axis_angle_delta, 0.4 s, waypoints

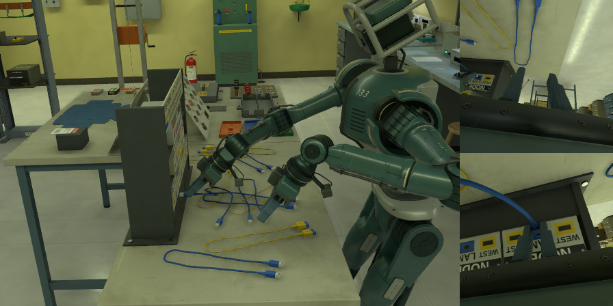R 631 61 970, 71 0 -70, 0 100 0, 13. L 421 370 1059, 56 -14 -82, 26 97 1, 37. Base. Camera 481 1387 1615, 2 -93 -37, -100 0 -3

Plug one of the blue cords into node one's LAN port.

right position: 1.1 -0.1 0.1; rotation: 0.95 0.30 0.04 0.7; gripper: 0.0
left position: 0.0 0.0 0.0
base: 0.0 0.0 0.0
